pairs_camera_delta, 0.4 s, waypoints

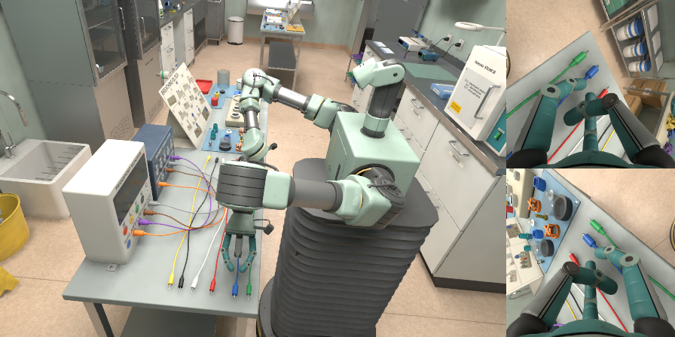R -5 -27 1274, -5 17 98, -6 98 -18, 24, tips 0 28 102, 13 8 147, -14 8 146. L -45 274 846, -10 98 -15, 0 -15 -99, 24, tips 0 -29 103, 14 -8 146, -14 -8 146. Base. Camera 1614, 7 -81 -58

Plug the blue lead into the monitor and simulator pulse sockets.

R: position x=+2 y=+4 z=+4 rotation rx=-0.3 ry=+0.6 rz=+0.4 grip=+1 thumb thumb_x=+0 thumb_y=+0 thumb_z=+0 index index_x=+1 index_y=+0 index_z=+0 middle middle_x=+0 middle_y=+0 middle_z=+0 | L: position x=+1 y=+5 z=+2 rotation rx=+0.1 ry=-0.8 rz=-0.6 grip=-1 index index_x=+1 index_y=-1 index_z=+0 middle middle_x=-1 middle_y=+0 middle_z=+0 | base forward=+0 left=+0 turn_left=+0.0
